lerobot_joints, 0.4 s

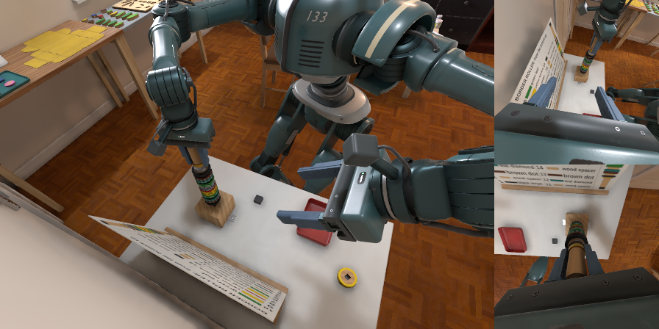R joints 96 0 -91 68 -84 91 -155, 489 59 280, 0 0 -100, 68 -73 0, 30. L joints 65 89 -49 104 133 -70 130, 429 333 408, 35 -71 -61, -90 -44 -1, 74. Torso joints 374. Base. Camera 580 454 728, -31 -53 -79, -80 59 -8
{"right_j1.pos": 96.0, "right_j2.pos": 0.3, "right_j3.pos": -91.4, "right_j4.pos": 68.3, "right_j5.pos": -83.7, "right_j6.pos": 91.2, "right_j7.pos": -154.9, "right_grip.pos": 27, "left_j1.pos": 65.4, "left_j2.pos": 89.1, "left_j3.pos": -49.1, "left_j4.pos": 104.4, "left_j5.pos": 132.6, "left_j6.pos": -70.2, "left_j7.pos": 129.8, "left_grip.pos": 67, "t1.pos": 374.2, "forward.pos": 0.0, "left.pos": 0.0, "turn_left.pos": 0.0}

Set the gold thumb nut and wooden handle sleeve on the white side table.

{"right_j1.pos": 97.2, "right_j2.pos": 0.2, "right_j3.pos": -90.7, "right_j4.pos": 68.2, "right_j5.pos": -83.4, "right_j6.pos": 92.3, "right_j7.pos": -157.2, "right_grip.pos": 19, "left_j1.pos": 65.4, "left_j2.pos": 89.1, "left_j3.pos": -49.1, "left_j4.pos": 104.4, "left_j5.pos": 132.6, "left_j6.pos": -70.2, "left_j7.pos": 129.8, "left_grip.pos": 67, "t1.pos": 374.2, "forward.pos": -0.1, "left.pos": -0.1, "turn_left.pos": 0.0}
